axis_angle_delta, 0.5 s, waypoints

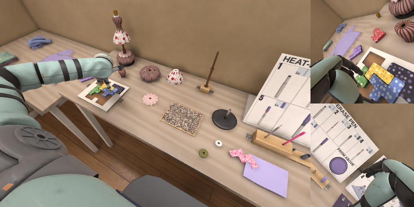R 399 -525 306, 0 0 -100, 100 0 0, 81, tips 13 -10 103, 18 89 104, 3 89 105. L 418 531 70, 0 0 -100, -23 -97 0, 40, tips 12 -3 105, 13 -75 105, 5 -37 62. Base. Head 29 48. Camera 98 38 568, 53 32 -78, 48 -87 -4

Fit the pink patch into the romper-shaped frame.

right position: 0.0 0.0 0.0; rotation: 0.95 -0.29 0.15 0.1; thumb: 0.0 0.0 0.0
left position: 2.1 -10.2 -1.2; rotation: 0.01 0.03 -1.00 12.9; gripper: 4.0; thumb: 0.0 0.0 0.0; index: 0.0 0.0 0.0; middle: 0.0 0.0 -0.1
base: 0.0 0.0 0.0
